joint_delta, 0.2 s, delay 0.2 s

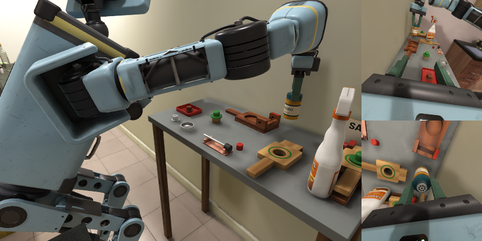R joints 141 35 -99 55 -79 97 72, 660 -347 146, 0 0 -100, 79 62 0, 41. L joints 67 4 4 108 82 -96 139, 534 93 142, 13 -97 -19, -99 -13 0, 68. Torso joints 274. Base. Camera 61 -754 366, 40 82 -42, 89 -46 -4

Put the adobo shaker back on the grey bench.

R445513495458482448452491 L500500500500501500500500 B500500500
